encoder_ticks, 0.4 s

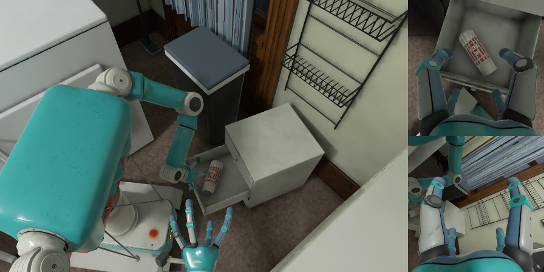R joints 50 40 -1 114 121 -71 36, 436 -118 702, -13 99 -7, 95 14 29, 126, tips 0 -73 123, 72 0 123, 0 72 123, -72 0 123. L joints 59 33 -104 104 19 -94 -72, 345 222 165, 39 39 -83, 92 -9 39, 104, tips 0 59 123, 58 0 123, 0 -59 123, -59 0 123. Torso joints 140. Camera 500 -302 1369, -11 52 -85, 99 13 -5
2617,2506,2039,3349,3421,1238,2458,126,0,-73,123,72,0,123,0,72,123,-72,0,123,2716,2420,869,3231,2264,980,1223,104,0,59,123,58,0,123,0,-59,123,-59,0,123,140

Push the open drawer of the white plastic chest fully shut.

2617,2506,2039,3349,3421,1238,2458,126,0,-73,123,72,0,123,0,72,123,-72,0,123,2690,2362,775,3156,2157,1050,1184,104,0,58,123,59,0,123,0,-59,123,-59,0,123,140
